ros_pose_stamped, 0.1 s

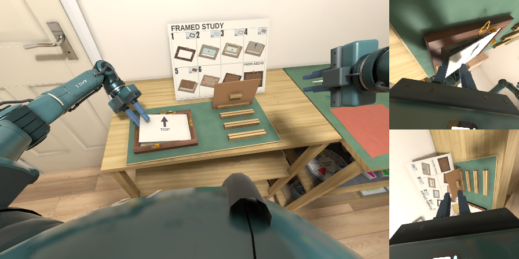R 504 -178 272, 67 31 -68, -62 -27 -74, 18. L 469 297 57, -34 -68 -65, 29 -73 62, 30. Base. Head 13 51. Camera 104 17 519, 61 14 -78, 22 -97 0
right_pose: {position: {x: 0.5045, y: -0.1777, z: 0.2717}, orientation: {x: -0.766, y: 0.500, z: -0.215, w: 0.341}}
right_gripper: {position: 0.0179}
left_pose: {position: {x: 0.4688, y: 0.2971, z: 0.0566}, orientation: {x: 0.904, y: 0.076, z: -0.218, w: 0.360}}
left_gripper: {position: 0.0302}
base: {forward: 0.0000, left: 0.0000, turn_left: 0.000}
head: {pan: 0.226, tilt: 0.888}

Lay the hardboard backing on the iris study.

right_pose: {position: {x: 0.5044, y: -0.1777, z: 0.2717}, orientation: {x: -0.766, y: 0.500, z: -0.215, w: 0.341}}
left_pose: {position: {x: 0.4649, y: 0.3053, z: 0.0587}, orientation: {x: 0.905, y: 0.076, z: -0.217, w: 0.359}}
base: {forward: -0.0001, left: -0.0001, turn_left: 0.000}
